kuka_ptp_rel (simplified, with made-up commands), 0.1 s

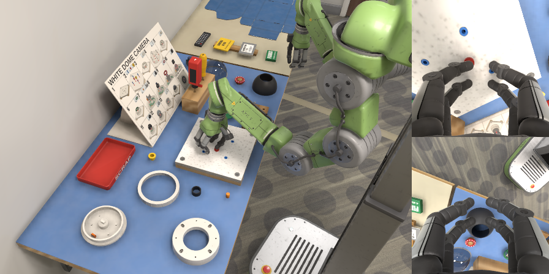R joints 31 -11 44 85 109 160 -51, 402 -388 131, 0 1 -100, -64 77 1, 17, tips 18 -17 147, 18 17 146, -18 16 146, -18 -16 146. L joints -9 -18 44 77 38 -120 -60, 462 146 55, 11 4 -99, 34 94 8, 24, tips 18 21 146, 18 -19 144, -18 -21 147, -18 21 147. Torso joints 828. Base. Camera -27 900 1042, 38 -57 -72, -82 -57 2

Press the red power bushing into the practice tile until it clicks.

R: PTP_REL {A1 -0.05, A2 -0.02, A3 0.05, A4 -0.02, A5 -0.05, A6 0.04, A7 0.01}
R: GRIP(17.9)
L: PTP_REL {A1 0.08, A2 -0.04, A3 -0.13, A4 0.02, A5 -0.10, A6 0.22, A7 -0.19}
L: GRIP(27.6)
L: SET_index({index_x 0.0, index_y -1.2, index_z 1.1})
